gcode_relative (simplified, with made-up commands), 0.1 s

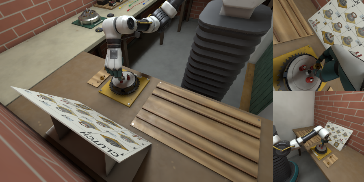R 551 -366 86, -1 0 -100, 87 50 -1, 5, tips 13 33 124, 16 61 125, 7 44 66, -10 40 58, -22 41 53. Base. Camera 917 -18 558, -53 -38 -76, -52 85 -6

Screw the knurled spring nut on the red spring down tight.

G91 G1 X0.0 Y0.0 Z0.0 A0.1 B-0.2 C-10.8 S0.0
M100 (thumb) 0.5 -1.1 0.6
M100 (middle) 0.0 0.0 -0.9
